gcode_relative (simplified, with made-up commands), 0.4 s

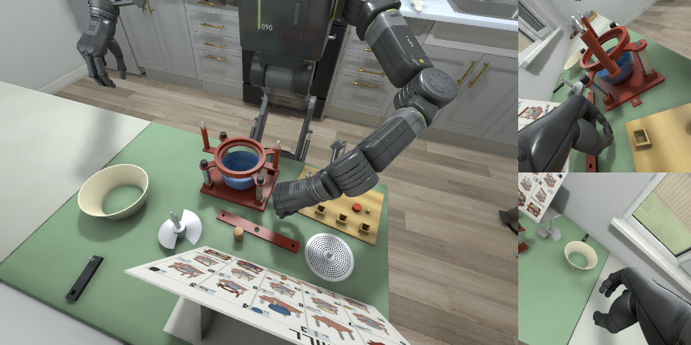R 413 -374 230, 0 0 -100, 100 -1 0, 34, tips 15 22 124, 24 71 125, 7 71 125, -10 40 66, -22 39 60. L 540 171 41, 0 0 -100, -13 99 0, 2, tips 15 -34 124, 16 -58 125, 6 -44 65, -9 -40 57, -21 -40 52. Base. Camera 866 191 562, -62 -19 -76, -32 95 3

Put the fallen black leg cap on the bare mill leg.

T1 G91 G1 X-0.4 Y0.4 Z0.3
T2 G91 G1 X-58.3 Y63.0 Z15.3 A-0.3 B-0.1 C-12.4 S0.2
T2 M100 (middle) 0.0 -0.6 -1.0
T2 M100 (ring) -0.4 -0.8 -1.0
T2 M100 (little) -0.3 -0.9 -0.8
